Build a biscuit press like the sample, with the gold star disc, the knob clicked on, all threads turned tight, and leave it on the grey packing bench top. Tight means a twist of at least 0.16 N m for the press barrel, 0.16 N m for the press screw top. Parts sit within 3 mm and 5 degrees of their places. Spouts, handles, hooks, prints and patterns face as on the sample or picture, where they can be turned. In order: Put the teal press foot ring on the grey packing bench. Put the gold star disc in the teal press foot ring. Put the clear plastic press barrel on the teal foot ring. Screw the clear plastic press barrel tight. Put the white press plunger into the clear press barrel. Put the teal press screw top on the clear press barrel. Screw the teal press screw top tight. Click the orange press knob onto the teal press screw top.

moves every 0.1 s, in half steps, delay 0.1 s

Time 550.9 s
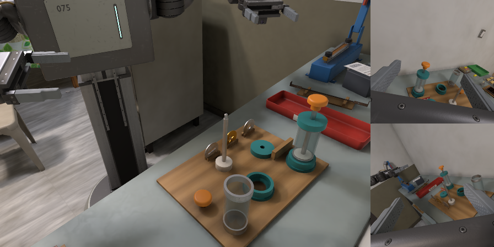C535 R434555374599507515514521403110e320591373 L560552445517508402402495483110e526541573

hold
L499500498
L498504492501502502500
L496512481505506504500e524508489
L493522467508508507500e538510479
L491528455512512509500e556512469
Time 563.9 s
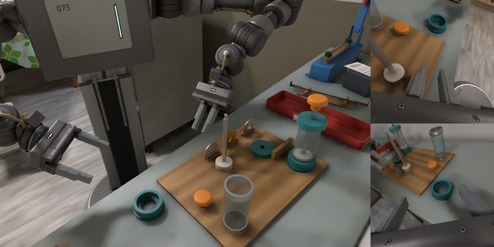C535 R445608359587548489486502401092e331603377 L506612402453568443423500564023e576550489

R507550484497506515500 L610512567499524503500
R505534488 L605520549500520500500
R503518494 L593524531500516500500
L573522521500514500500
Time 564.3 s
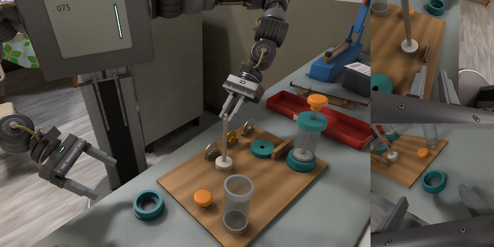C535 R446616357583554486483500401092e334604377 L526615412446567450432500574023e575547506

L552516512500510500500
L534510508500506500500
L518506504
hold
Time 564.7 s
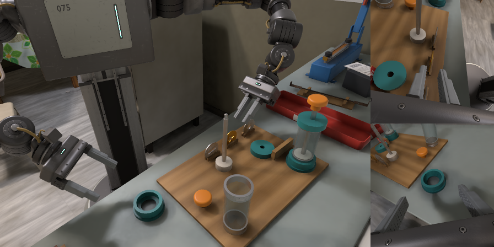C535 R446616357583554486483500401092e334604377 L534617414443567453436500577023e575547507

hold
L497502499500500500494
L491512491
L482522485
L477530479
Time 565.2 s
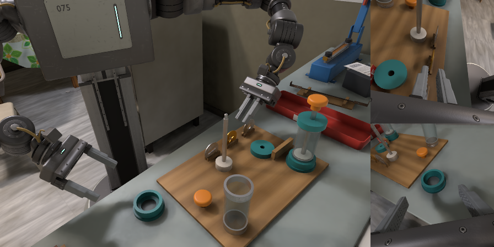C535 R446615357583554486483500401092e334604377 L533618413443567453436500577017e575548505

L476530477
L480526481
L486516487
L494508494
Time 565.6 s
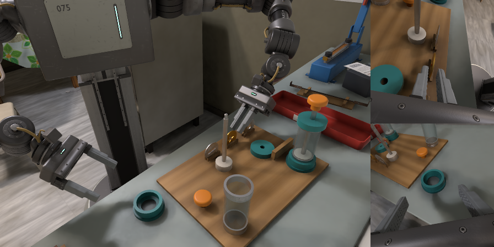C535 R446616357583554486483500401092e334604377 L529623409443567453436500577017e576550499

L496504497
hold
L498500501500500500484
hold
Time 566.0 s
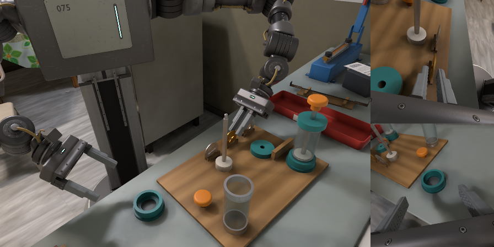C535 R446616357583554486483500401092e334604377 L528624409443567453436500577017e576551499

hold
hold
hold
hold
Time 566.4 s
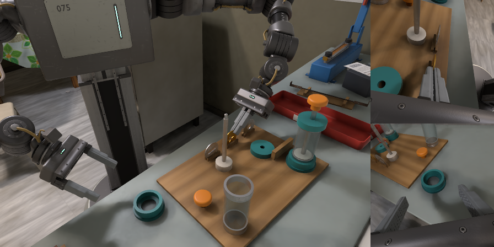C535 R446616357583554486483500401092e334604377 L528624409443567452436500577001e576550499

L500478500
L496456497501498502500
L485438490505492504500
L467440482509482511500
L446450468515468519500
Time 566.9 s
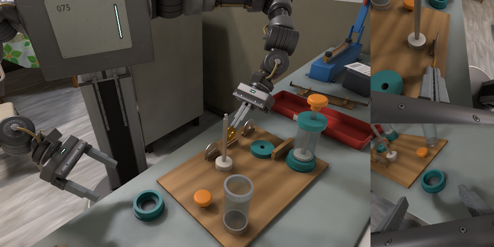C535 R446615357583554486483500401092e334604377 L527616408443567452434498575001e576548500

L425460455522456527500e505498460
L404462443526446534500e506500433
L392462437527440540500
L385460434527436544500
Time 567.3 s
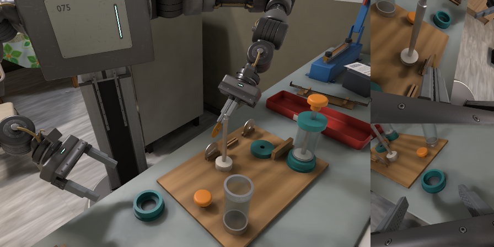C535 R447616357583554486483500401092e334604377 L512609399447565445417475551001e576549489

L387460433525436545500
L387460433526436547500
L390464431525436548500
L401482425524438551500
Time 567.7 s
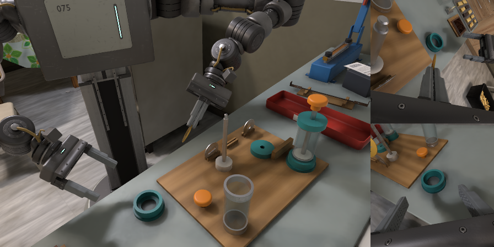C535 R447615357583554486483500401092e334604377 L490601387453560435417445509001e573551464

L414504420522438552500e447516356
L433532413520438553500
L449552409518438552500
L466568411517444550500
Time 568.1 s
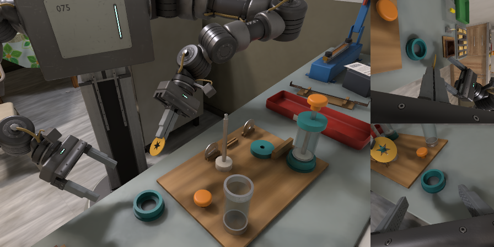C535 R446616357583554486483500401092e334604377 L475603372462556427443423471001e562557440

L476570420512452546500
L486566439508464535500
L494558460504474523500
L500546479502486512500e483544503
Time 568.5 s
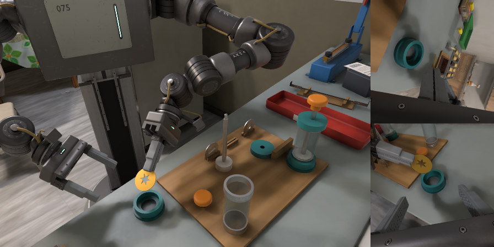C535 R446616357583554486483500401092e334604377 L469615358469553421476415452001e554573435

L502534492
L502518499500498500500
hold
hold
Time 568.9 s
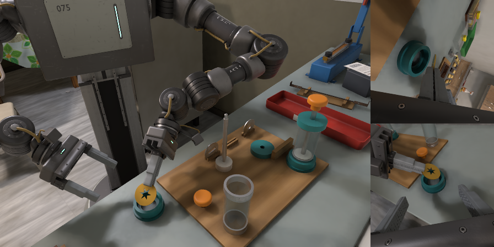C535 R446616357583554486483500401092e334604377 L469621356471553420482415450001e553576436

L500500500
hold
L502506499
L502518499
L502526499
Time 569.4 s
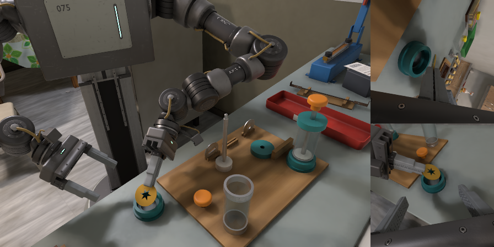C535 R446616357583554486483500401092e334604377 L470622356471553420482415451001e553577436

L500526500
L500520500
L501518502
L501514502500500500510
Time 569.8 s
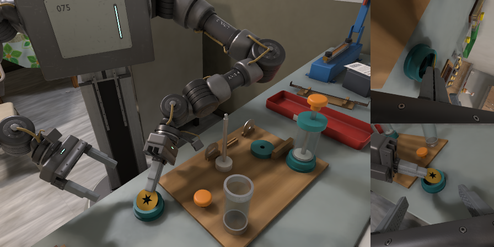C535 R446616357583554486483500401092e334604377 L470626356471553420482415450001e552581437

L500506500500500500508
hold
hold
L502496508
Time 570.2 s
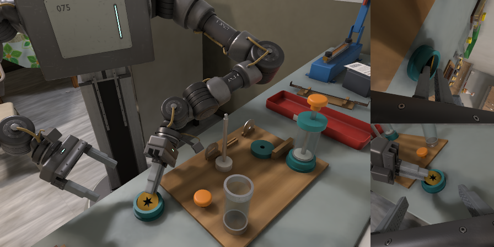C535 R446615357583554486483500401092e334604377 L470627356471553420482415450008e552581438

L507486521
L512478534
L513474536
L511480528
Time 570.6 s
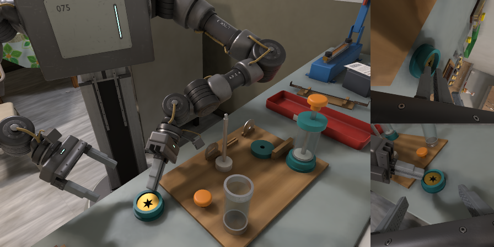C535 R446616357583554486483500401092e334604377 L471625360471553420482415450008e555580441

L504488516
hold
hold
hold
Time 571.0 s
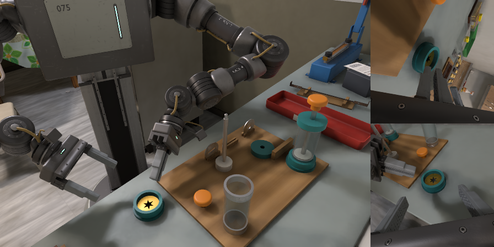C535 R446616357583554486483500401092e334604377 L472623363471553420482415450008e556579442

L505482497509494504540
L512462493521486509540
L520442487529476511540
L524438486535472510540
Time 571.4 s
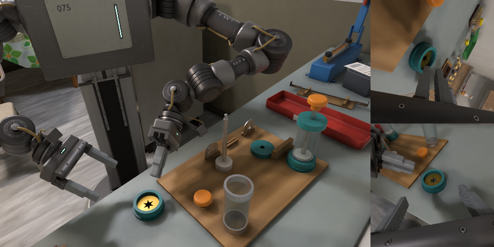C535 R447615357583554486483500401092e334604377 L474617362474560424489420441025e556568435

L531430485541466512540
L548420480549456514539
L565416473557444516500
L582428463562436516500
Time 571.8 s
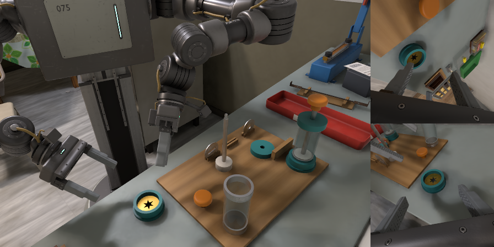C535 R446616357583554486483500401092e334604377 L482603358485578439513440421078e549540422

L594450455564432517500e451382470
L605476446562430516500e446408468
L609490441557432512500e429420459
L602502445551438508500e413442450
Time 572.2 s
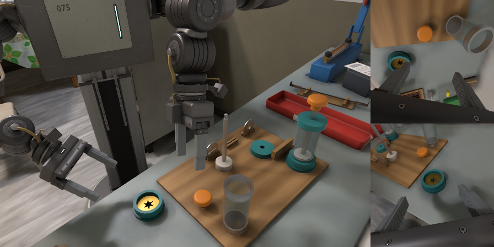C535 R446615357583554486483500401092e334604377 L500597349497596471554477419078e539522416

L591500449542446506500e399460442
L575500458534456504500e397488443
L559500467526464502500e397508443
L542502477518474499500e406518450
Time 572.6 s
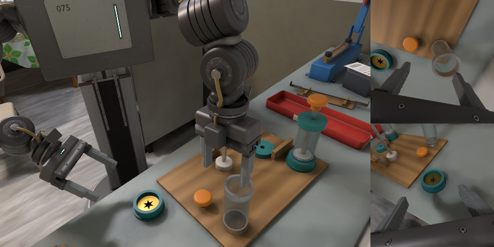C535 R446616357583554486483500401092e334604377 L515597340499600494577497436078e520518405

L528500484511484499500
L513500490506492499500
L505500497502498499500
hold
